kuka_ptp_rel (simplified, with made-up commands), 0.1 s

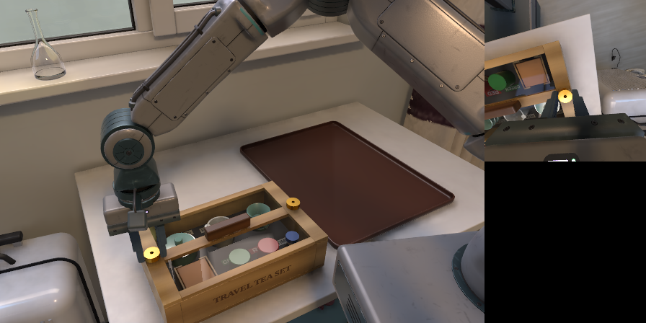R joints -43 52 40 95 -41 50 -92, 248 516 104, 0 -1 -100, -20 98 -1, 27. Torso joints 531. Base. Camera -236 413 594, 83 -10 -55, -12 -99 -1

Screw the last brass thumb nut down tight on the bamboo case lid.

PTP_REL {A1 -0.98, A2 -0.66, A3 -1.52, A4 0.16, A5 1.23, A6 -0.79, A7 5.52}
GRIP(14.4)
